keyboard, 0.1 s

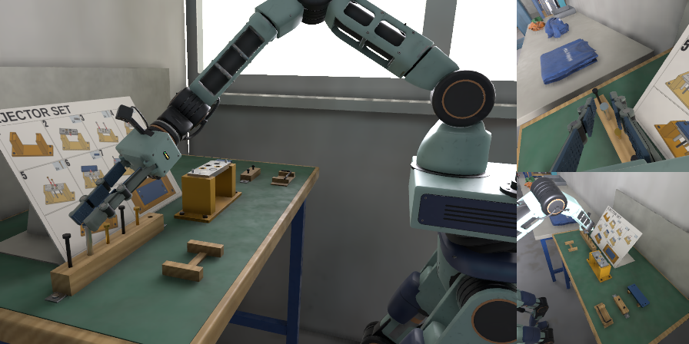R -274 240 599, -48 56 -68, -82 -1 58, 30. Base. Camera 346, 0 26 97, 100 -2 0

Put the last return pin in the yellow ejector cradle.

-
